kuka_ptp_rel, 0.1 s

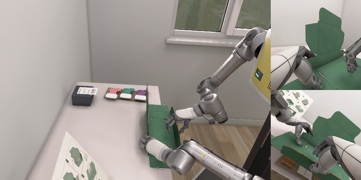R joints 26 12 -71 111 -22 -96 76, 490 44 858, 24 0 -97, 97 -1 24, 33, tips 14 24 135, 25 73 135, 7 73 135, -11 74 131. L joints 20 42 -43 101 72 -21 16, 599 107 828, -1 -72 -69, -90 30 -31, 61, tips 13 -14 130, 25 -92 135, 6 -92 135, -11 -92 131. Torso joints 773. Base. Camera 721 858 1598, -2 -85 -53, -100 -1 6

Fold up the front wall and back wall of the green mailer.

R: PTP_REL {A1 0.56, A2 0.00, A3 0.52, A4 -0.69, A5 0.64, A6 0.55, A7 -0.10}
R: GRIP(16.7)
R: SET_thumb({thumb_x 0.8, thumb_y 1.9, thumb_z -0.7})
L: PTP_REL {A1 -0.06, A2 0.03, A3 0.17, A4 0.24, A5 -0.41, A6 -0.18, A7 0.44}
L: GRIP(72.0)
SET_torso({t1 -1.7})
